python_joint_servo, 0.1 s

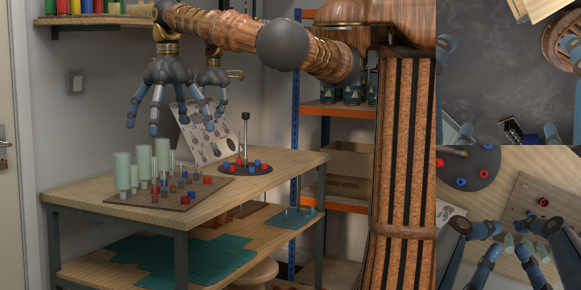R joints 60 100 -87 119 99 -85 -1, 596 -260 1073, 4 4 -100, 49 87 5, 37, tips 0 -28 179, 28 0 179, 0 28 179, -28 0 179. L joints 84 96 -75 123 103 -99 131, 503 446 1135, 0 0 -100, 0 -100 0, 195, tips 0 110 179, 110 0 179, 0 -110 179, -110 0 179. Torso joints 311. Base. Camera -25 1847 1357, 27 -95 -18, -96 -27 0
right.servo_j([1.055, 1.740, -1.518, 2.085, 1.728, -1.481, -0.022])
right.gripper.move(0.037)
right.move_thumb(0.000, -0.028, 0.179)
right.move_index(0.028, 0.000, 0.179)
right.move_middle(0.000, 0.028, 0.179)
right.move_ring(-0.028, 0.000, 0.179)
left.servo_j([1.471, 1.675, -1.311, 2.147, 1.800, -1.729, 2.278])
left.gripper.move(0.195)
left.move_thumb(0.000, 0.110, 0.179)
left.move_index(0.110, 0.000, 0.179)
left.move_middle(0.000, -0.110, 0.179)
left.move_ring(-0.110, 0.000, 0.179)
torso.move(0.311)
base.move(0.000, 0.000, 0.000)

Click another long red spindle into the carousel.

right.servo_j([0.948, 1.735, -1.542, 2.068, 1.708, -1.459, 0.066])
right.move_index(0.029, 0.000, 0.179)
right.move_middle(0.000, 0.029, 0.179)
right.move_ring(-0.029, 0.000, 0.179)
left.servo_j([1.472, 1.674, -1.311, 2.147, 1.800, -1.729, 2.277])
